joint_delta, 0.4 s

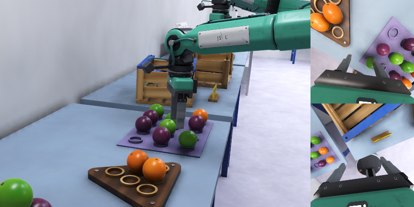R joints 93 10 -82 86 -87 99 -104, 575 52 265, 0 0 -100, 0 -100 0, 110. L joints 93 88 -104 97 88 -79 47, 470 617 113, 0 1 -100, 61 -79 0, 68. Torso joints 684. Camera 70 1473 415, 46 -85 -27, -87 -49 4

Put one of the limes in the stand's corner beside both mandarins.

R500499500500500500500500 L468485502586481526673500
